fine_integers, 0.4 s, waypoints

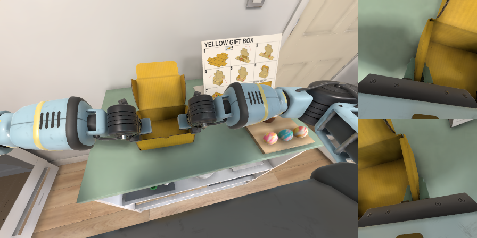R 508 -128 24, 43 -1 -90, -5 -100 -1, 9. L 519 80 26, 45 -1 -89, -1 -100 0, 14. Base. Head -12 50. Camera 204 -16 453, 63 -13 -76, -21 -98 0
50816,-12761,2375,-30638,730,-6909,948,51937,8030,2570,30508,-200,7261,1370,0,0,0,-2095,8720

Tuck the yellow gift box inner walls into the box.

50915,-12672,1943,-30512,711,-7228,861,52099,8073,353,30496,-229,7471,1096,-9,-2,0,-2122,8711
